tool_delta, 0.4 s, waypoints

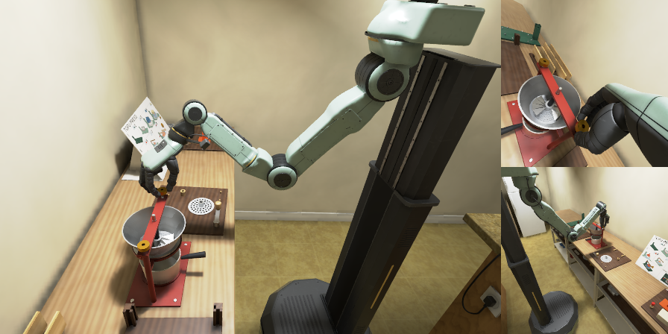R -239 551 715, -1 100 0, -84 -1 -54, 20, tips 20 35 148, 30 74 150, 7 74 149, -13 52 68. Base. Camera 809, 4 53 85, 100 -7 0

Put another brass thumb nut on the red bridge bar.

R500500504501500501486t501522493i498488496m500490496r500499501 B500500500
